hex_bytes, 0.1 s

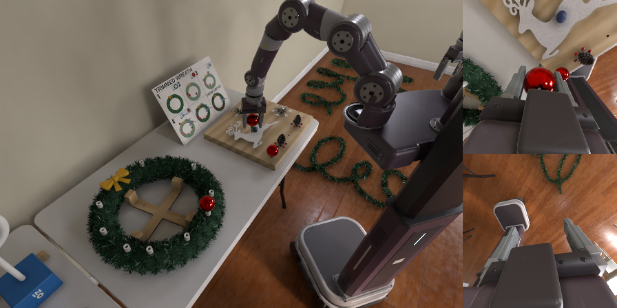R 948 586 1105, 0 100 0, 96 0 27, 94. L 93 725 930, 1 100 0, 100 -1 7, 56. Base. Camera 1652, 0 70 72, 100 0 0

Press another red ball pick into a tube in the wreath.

8008008008008008000007D478B7FF800800800821800800800
